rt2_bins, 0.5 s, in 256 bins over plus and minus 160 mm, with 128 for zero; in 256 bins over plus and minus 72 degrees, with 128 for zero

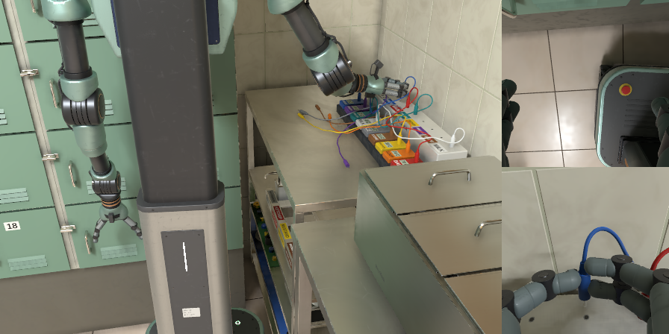R 414 -715 1015, 12 -98 -16, -99 -12 -1, 4, tips 0 -13 130, 12 7 130, -12 9 131. L 217 263 608, 15 3 -99, 0 -100 -3, 126, tips 0 75 145, 12 -74 147, -12 -74 147. Base. Camera -1195 -137 1641, 87 -3 -49, -5 -100 -3

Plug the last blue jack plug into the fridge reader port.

0 127 132 124 125 129 128 255 128 128 128 128 128 128 128 128 128 128 128 128 128 128 128 0 128 128 128 128 128 128 128 128 128 128 128 128
